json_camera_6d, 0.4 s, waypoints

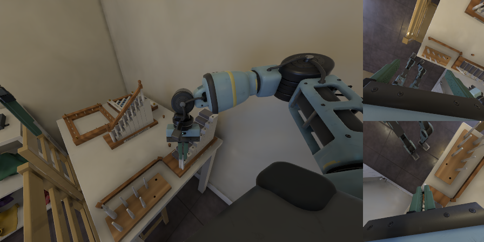R 6 129 455, 0 92 38, -100 1 -2, 6. L -320 46 195, 0 79 61, 54 -51 66, 110. Base. Head -29 38. Camera 608, 0 -79 -62
{"right": {"position": [0.006, 0.129, 0.455], "rotation": [0.020, 0.381, -0.924, -1.000, 0.010, -0.018], "gripper": 0.006}, "left": {"position": [-0.320, 0.046, 0.195], "rotation": [-0.840, -0.333, 0.429, 0.543, -0.514, 0.664], "gripper": 0.110}, "base": [0.000, 0.000, 0.000], "head": [-0.512, 0.663]}

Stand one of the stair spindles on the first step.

{"right": {"position": [0.015, 0.075, 0.515], "rotation": [0.018, 0.389, -0.921, -1.000, 0.017, -0.013], "gripper": 0.000}, "left": {"position": [-0.320, 0.046, 0.195], "rotation": [-0.840, -0.333, 0.429, 0.543, -0.513, 0.665], "gripper": 0.110}, "base": [0.000, 0.000, 0.000], "head": [-0.513, 0.663]}
